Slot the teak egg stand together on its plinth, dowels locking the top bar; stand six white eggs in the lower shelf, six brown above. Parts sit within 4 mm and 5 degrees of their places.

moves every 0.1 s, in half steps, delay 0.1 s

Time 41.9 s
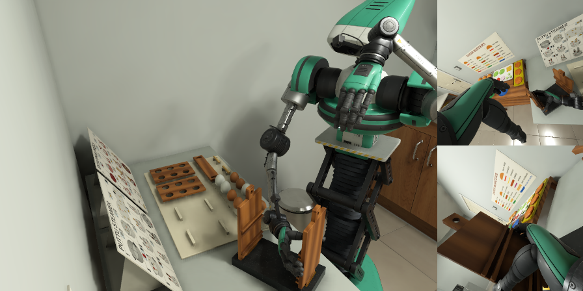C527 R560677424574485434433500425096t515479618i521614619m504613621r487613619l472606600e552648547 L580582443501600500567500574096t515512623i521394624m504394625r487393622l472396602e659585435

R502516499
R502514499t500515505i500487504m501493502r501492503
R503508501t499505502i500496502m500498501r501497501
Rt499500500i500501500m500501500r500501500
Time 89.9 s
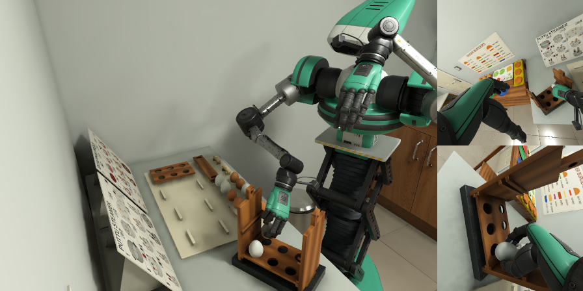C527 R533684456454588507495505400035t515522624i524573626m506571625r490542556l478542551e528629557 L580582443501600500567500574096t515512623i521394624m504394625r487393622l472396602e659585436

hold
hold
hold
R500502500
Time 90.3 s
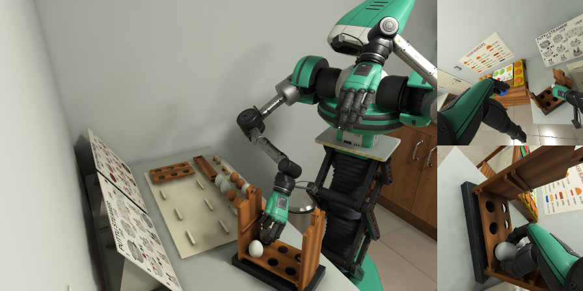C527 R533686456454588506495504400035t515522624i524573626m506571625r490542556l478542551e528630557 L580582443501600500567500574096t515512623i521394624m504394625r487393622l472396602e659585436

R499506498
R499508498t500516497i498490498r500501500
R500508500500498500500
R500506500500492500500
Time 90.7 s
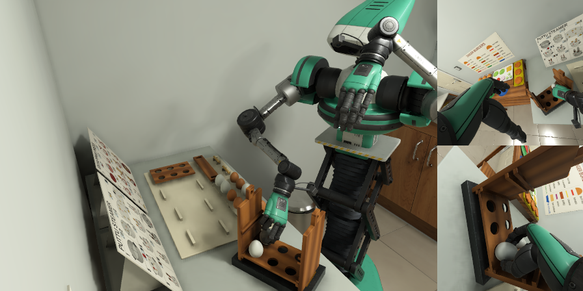C527 R533688456454588506496504400035t515522624i524572626m506571625r490543556l478542551e529631557 L580582443501600500567500574096t515512623i521394624m504394625r487393622l472396602e659585436

R501504502500488500500
R500502500500504500500
R499504498500522500500
R499502498500514500500
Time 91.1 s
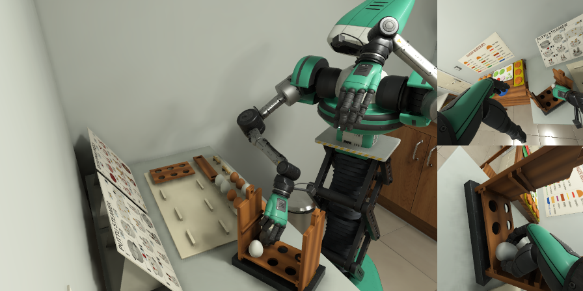C527 R533689456454588506496504400035t514521624i524572626m506571625r490543556l478542551e529631558 L580582443501600500567500574096t515512623i521394624m504394625r487393622l472396602e659585435

R501502502500496500500
R499502503500490500500
Rt502513497i499493498m500495498
Rt501504499i500498499m500498499
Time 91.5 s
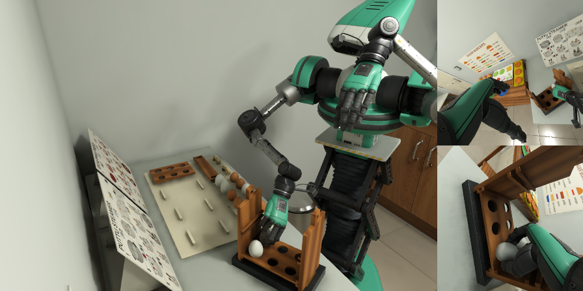C527 R532689456454588506496504400035t514521624i524572626m506571625r490543556l478542551e529632557 L580582443501600500567500574096t515512623i521394624m504394625r487393622l472396602e659585435

R500502500t500499500i500501500m500501500
Rt500499500i500501500m500501500
Rt500498500i500502500m500502500
Rt500498500i500502500m500503500
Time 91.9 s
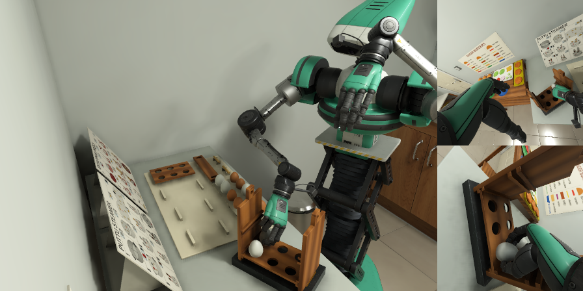C527 R532689456454588506496504400040t514519624i524574625m506573625r490543556l478542551e529632557 L580582443501600500567500574096t515512623i521394624m504394625r487393622l472396602e659585436

Rt500495500i500505500m500506500r500499501l500499501
Rt501496500r500500503l500500503
Rr500499504l500499504
Rl501498506
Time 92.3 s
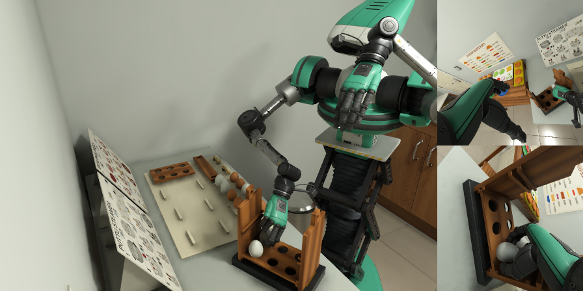C527 R532689456454588506496504400049t514515624i524579625m506578625r490542558l478542553e529632557 L580582443501600500567500574096t515512623i521394624m504394625r487393622l472396602e659585436

Rr500497504
Rm501500500r500498504l500500502
Rl500500502
Rr500500502
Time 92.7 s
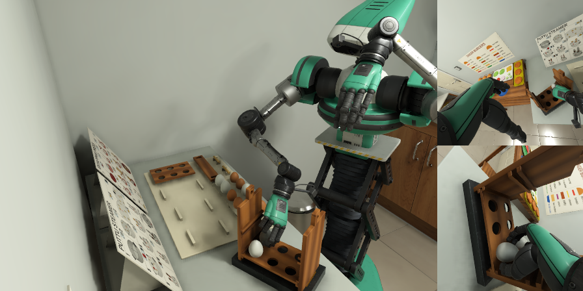C527 R532689456454588506496504400049t515515624i524579625m507579625r490540564l478540559e529632557 L580582443501600500567500574096t515512623i521394624m504394625r487393622l472396602e659585436

Rr500500502
R500494500
R503474501499500498500l501499501
R509450504498502496500
R521442519496506488500e482480514
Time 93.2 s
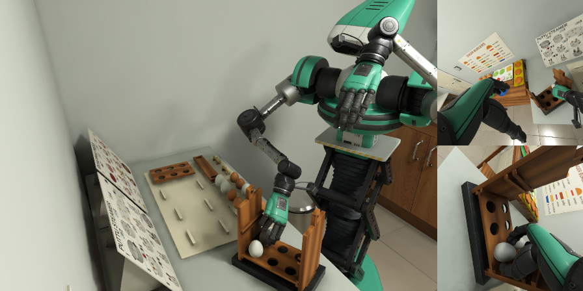C527 R533686456454589505496504400049t515515624i524579625m507579625r490540566l479539560e529631557 L580582443501600500567500574096t515512623i521394624m504394625r487393622l472396602e659585436

R534446539495508482500t500498500i500502500m500503500
R536460567494510476500r500501500
R533476591493512470500
R516490606493514468500
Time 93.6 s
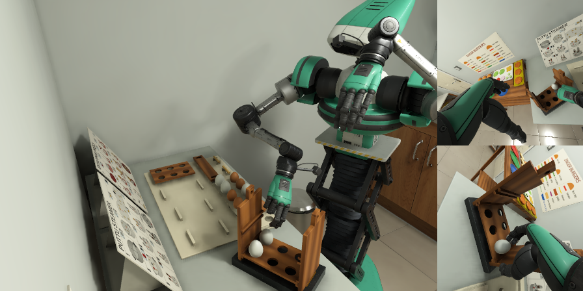C527 R541675468470595504489500401053t515513624i524581625m507581625r490540566l479539560e524629570 L580582443501600500567500574096t515512623i521394624m504394625r487393622l472396602e658585435

R499498611493514468500
R483502612492514466500
R473506610492514466500
R468508609492514466500
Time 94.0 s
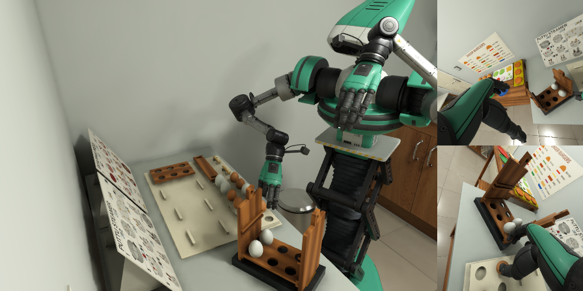C527 R540675488491600500479498402053t515513624i524581625m507581625r490540566l479539560e521625590 L580582443501600500567500574096t515512623i521394624m504394625r487393622l472396602e659585435

R465512608492512466500
R463516607492512466500
R462520605493512468500
R463530595493512470500
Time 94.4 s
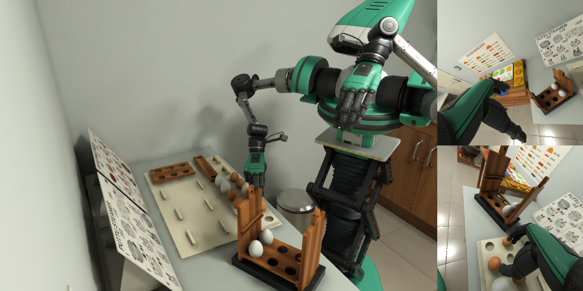C527 R532679513517598493469498405053t515513624i524581625m507582625r490540566l479539560e526604620 L580582443501600500567500574096t515512623i521394624m504394625r487393622l472396602e659585435

R467542580494512471500
R476548550495510478500
R488546524495506487500
R496530509
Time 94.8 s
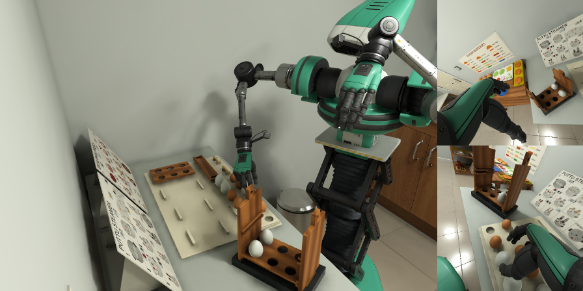C527 R528686524530594487462500407054t515513624i524581625m507582625r490540566l479539560e529598626 L580582444501600500567500574096t515512623i521394624m504394625r487393622l472396602e659585435

R499512503
hold
hold
R500518500t500503500i500497500m500498500
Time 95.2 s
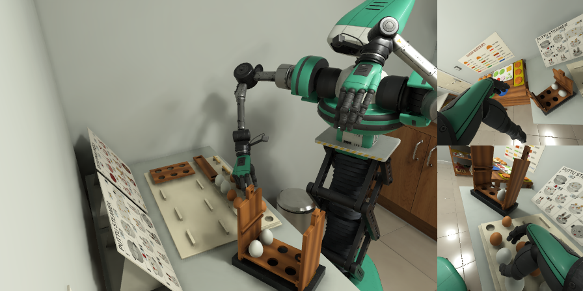C527 R527689525532594487462500408054t515513624i524581625m507582625r490540566l479539560e529599625 L580582443501600500567500574096t515512623i521394624m504394625r487393622l472396602e658585435

R500538500502502499500t500506500i500495500m500495500
R501544502i500495500
R500536500t500504500i500495500m500495500
R500522500t500504500i500495500m500495500
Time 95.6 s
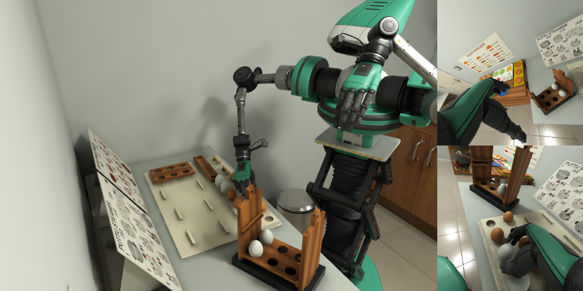C527 R528696525532594487461501408044t515518624i524576625m507577625r490540566l479539560e528603624 L580582443501600500567500574096t515512623i521394624m504394625r487393622l472396602e658585436

Ri500495500m500495500
Rt500504500i499500500m500499500
Rt500502500i499498500m500499500
Rt501509498i499495499m499496499r500500498l500501498
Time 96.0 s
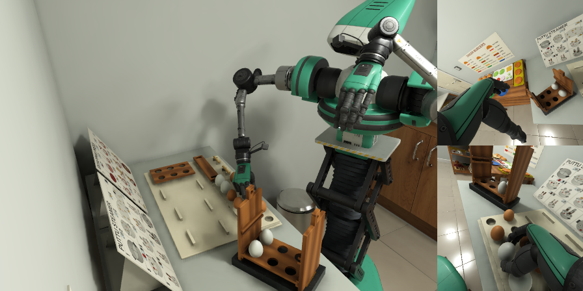C527 R528698525532594487461500408039t515520624i524574626m507574625r490540566l479539560e528605623 L580582443501600500567500574096t515512623i521394624m504394625r487393622l472396602e658585436

Rt501515497i499491498m499492498r500500497l501500497
Rt501515497i499490498m500491498r500500497l501500497
Rt501516496i499489498m500490497r500500497l501500497
Rr500500497
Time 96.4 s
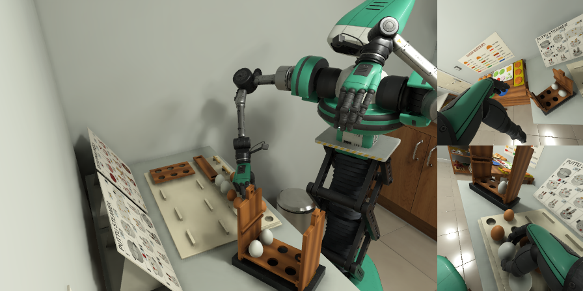C527 R528698525532594487461500408036t515522624i524572625m506573625r490540563l479539557e528605623 L580582443501600500567500574096t515512623i521394624m504394625r487393622l472396602e658585435

Ri499490498r500500497l500500498
Rm500491498r500500497l500500498
hold
R501496502r500501498l500501498
R500474500
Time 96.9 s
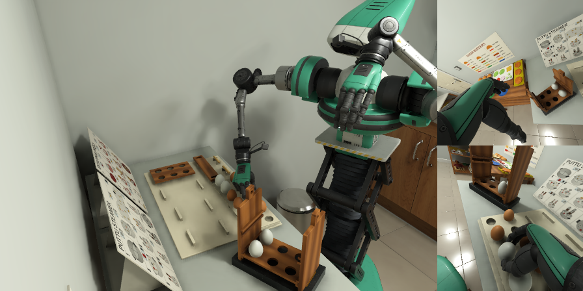C527 R528698525532594487461500408036t515522624i524572625m507573625r490540558l479540553e528605623 L580582443501600500567500574096t515512623i521394624m504394625r487393622l472396602e658585435

R503448496
R510432477501500502500r500501499l500501498
R522430455
R532440432501502502500
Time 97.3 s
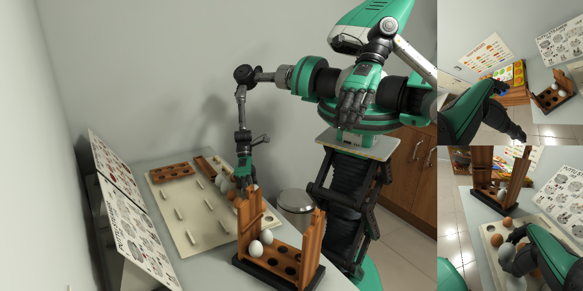C527 R529688522531594488461501408036t514522624i524572625m507572625r490541557l478541552e528601624 L580582444501600500567500574096t515512623i521394624m504394625r487393622l472396602e658585435

R538454417503504501500i499491498r499501499l500501500
R543468408e476562440
R543478404501502502500e476566427
R543486404501502502500e479568416
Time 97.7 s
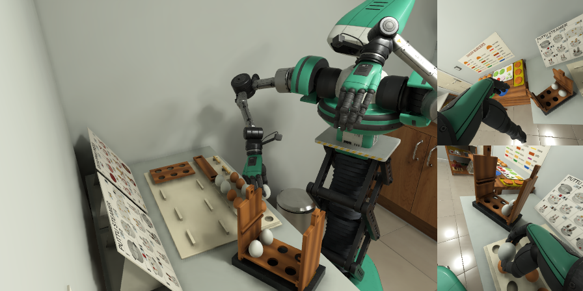C527 R538679502530595489459502409036t514522624i524571625m507572625r490542556l478542551e524613613 L580582443501600500567500574096t515512623i521394624m504394625r487393622l472396602e659585436

R543488404501504502500
R542490402502504504500
R541492400
R537494402501502502500
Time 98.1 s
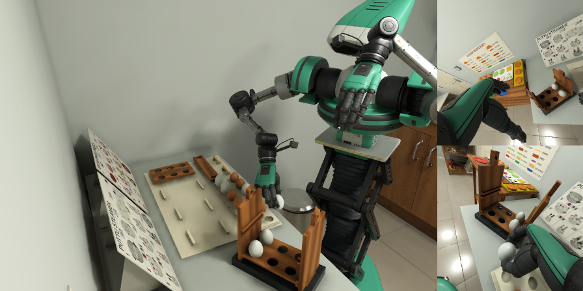C527 R546677484529595489458503409036t514522624i524571625m507572625r490542556l478542551e522624597 L580582443501600500567500574096t515512623i521394624m504394625r487393622l472396602e658585435

R535494401501504502500
R527496399501504502500
R519498396501502502500e521514392
R511502395502502504500e525504395
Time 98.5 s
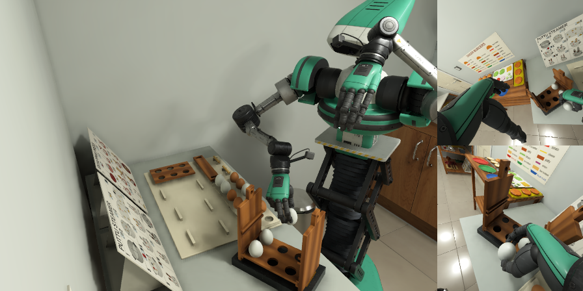C527 R553676463528596490456504410036t514522624i524571625m507572625r490542556l478542551e525632575 L580582443501600500567500574096t515512623i521394624m504394625r487393622l472396602e658585435

R508506397e532500400
R504520408499504503500e535504415
R501532423499504503500
R500546453
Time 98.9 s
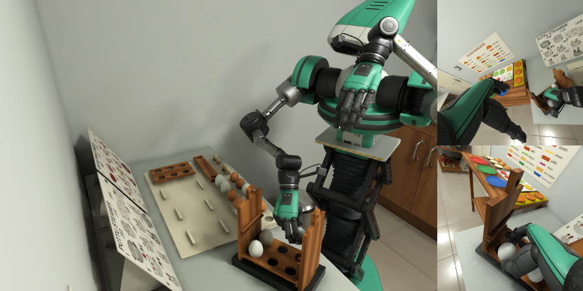C527 R555679442526596491454504411036t514522624i524571625m507572625r490542556l478542551e531633554 L580582443501600500567500574096t515512623i521394624m504394625r487393622l472396602e659585436

R500542478
R498530496
hold
hold
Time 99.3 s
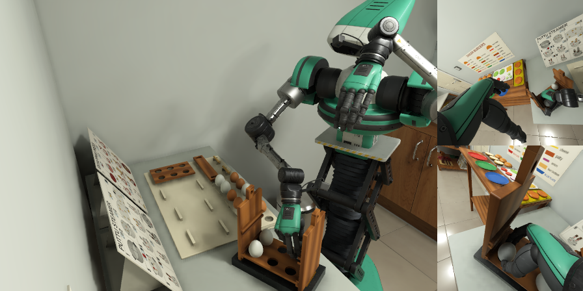C527 R555686438525596491454504411036t514522624i524571625m507572625r490542556l478542551e536635548 L580582443501600500567500574096t515512623i521394624m504394625r487393622l472396602e658585435

hold
R501506502
R503510501
R503512501
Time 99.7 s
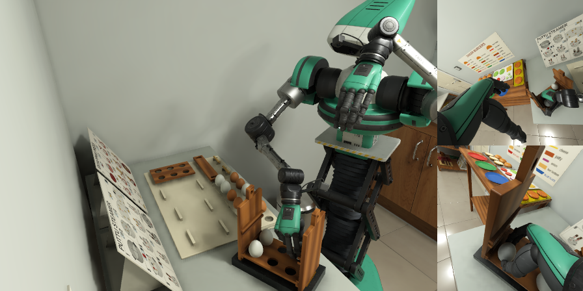C527 R555687438525596491454504411036t514522624i524571625m507572625r490542556l478542551e536635548 L580582443501600500567500574096t515512623i521394624m504394625r487393622l472396602e658585435

R502508499
R500506500500494500500
R500504500500490500500
R498506501500504500500
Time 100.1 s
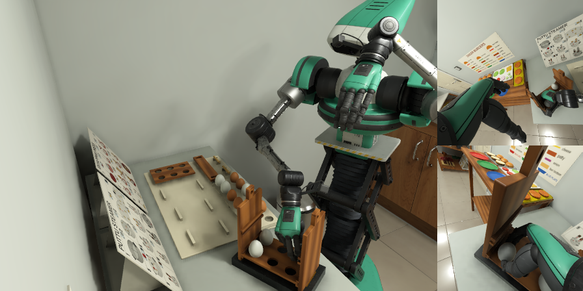C527 R555689438526596491456504410036t515521624i524571625m507572625r490542556l478542551e537636548 L580582443501600500567500574096t515512623i521394624m504394625r487393622l472396602e658585435

R499506503500520500500
R501506502500512500500
R500506500500496500500
hold
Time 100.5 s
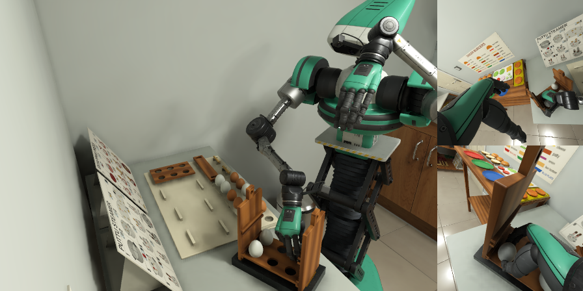C527 R555689438525596489451503413036t514521624i524571625m507572625r490542556l478542551e537637548 L580582444501600500567500574096t515512623i521394624m504394625r487393622l472396602e658585435

Rt502513498i499494499m499494498
Rt500504500i500498500m500498500
Rt499500500i500501500m500501500
Rt499499500i500501500m500501500
Rt500499500i500502500m500502500
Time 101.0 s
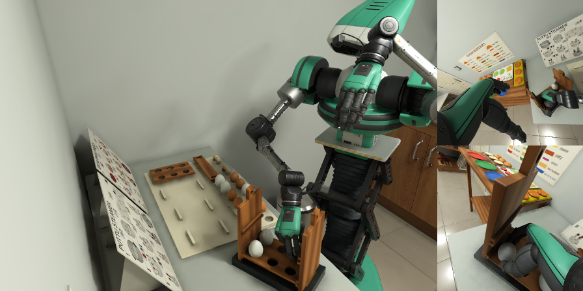C527 R555689438525596490453503412038t514520624i524572625m507573625r490542556l478542551e537636548 L580582443501600500567500574096t515512623i521394624m504394625r487393622l472396602e658585435

Rt500498500i500502500m500503500
Rt500496500i500505500m500505500r500499501l500499501
Rt500495500i500505500r500499504l500500503
Rt501497500l500499504
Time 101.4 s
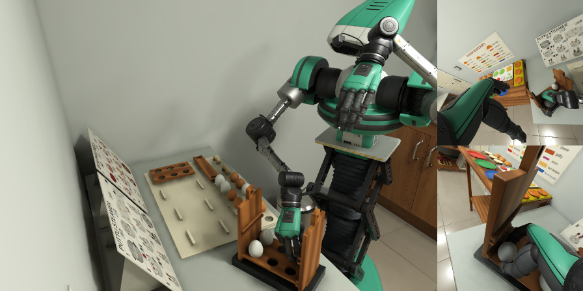C527 R555690438525596490453503412044t514517624i524575625m506576625r490542557l478542551e537636548 L580582443501600500567500574096t515512623i521394624m504394625r487393622l472396602e658585435

Rt501499500r500499507l501498506
hold
Rr500499504l500500502
Rr500500502l500500502
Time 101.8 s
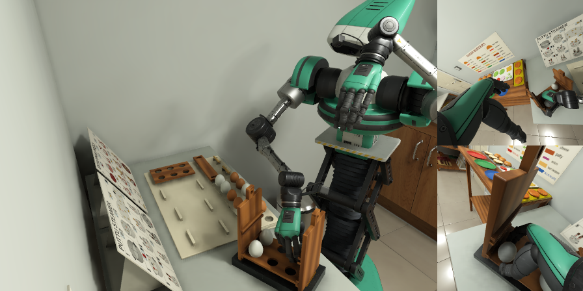C527 R555690438525596490453503412050t515514624i524579625m506579625r490540565l478540558e537636548 L580582443501600500567500574096t515512623i521394624m504394625r487393622l472396602e658585435

hold
hold
R499472503l501499500
R497444508e480478506
R494432528
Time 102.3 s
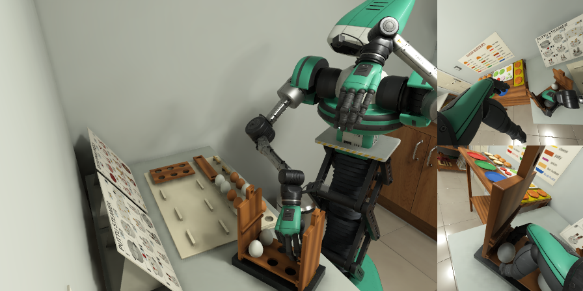C527 R555686438525596490453503412050t515514624i524579625m506579625r490540566l478539559e537636548 L580582443501600500567500574096t515512623i521394624m504394625r487393622l472396602e658585435

R493442553t500498500i499502500m500503500
R495458581
R496474601499500498500i500502500m500502500
R495488613
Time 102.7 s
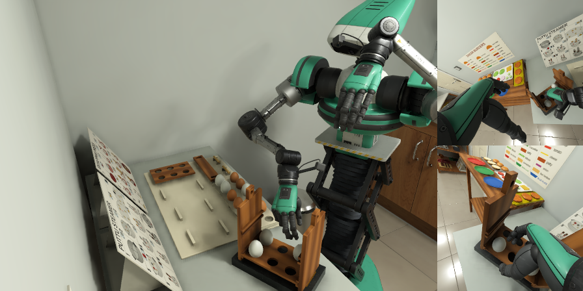C527 R554675450525596489453503412053t515513624i523580625m506581625r490540566l479539559e530633557 L580582443501600500567500574096t515512623i521394624m504394625r487393622l472396602e659585435

R487496615501502497500e471486609
R474502612501502497500e475474614
R461504608e481464616
R450504604499500498500
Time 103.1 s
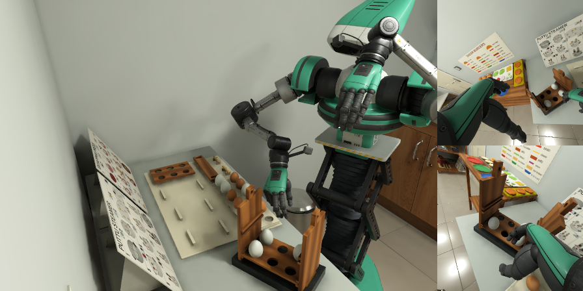C527 R550674474526596488451502413054t515512624i524581625m506581625r490540566l479539559e523630580 L580582443501600500567500574096t515512623i521394624m504394625r487393622l472396602e659585436

R443506599
R438504597499500498500
R437504595499502498500
R436504594499502498500
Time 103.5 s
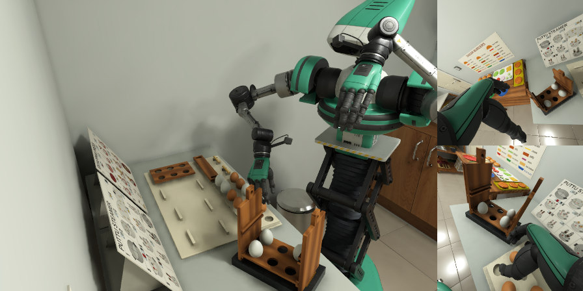C527 R535675497527595486451501413054t515512624i524581625m506581625r490540566l479539559e523616609 L580582443501600500567500574096t515512623i521394624m504394625r487393622l472396602e659585435

R435506592
R433506593499502498500
R432506591498502496500
R434506590
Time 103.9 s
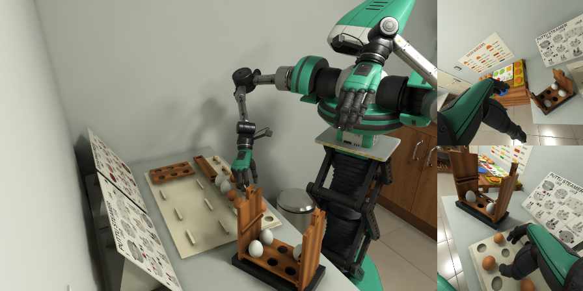C527 R521676516528595485449501414054t515512624i524581625m506581625r490540566l479539559e528599624 L580582443501600500567500574096t515512623i521394624m504394625r487393622l472396602e659585435

R435508592
R435512592499502498500
R433516588
R438526581499502498500
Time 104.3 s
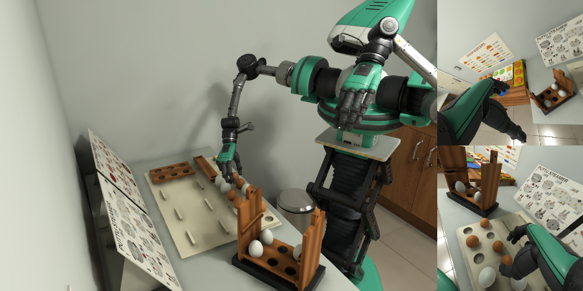C527 R509678533528595484448501414054t515512624i524581625m506581625r490540566l479539559e532590629 L580582443501600500567500574096t515512623i521394624m504394625r487393622l472396602e659585435

R448536569
R467546546499500498500
R484548522
R495532507
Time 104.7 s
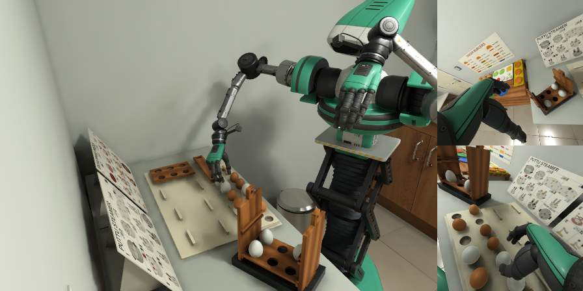C527 R500686545529594483448501415054t515512624i524581625m506581625r490540566l479539559e534589631 L580582444501600500567500574096t515512623i521394624m504394625r487393622l472396602e659585435

hold
hold
hold
hold
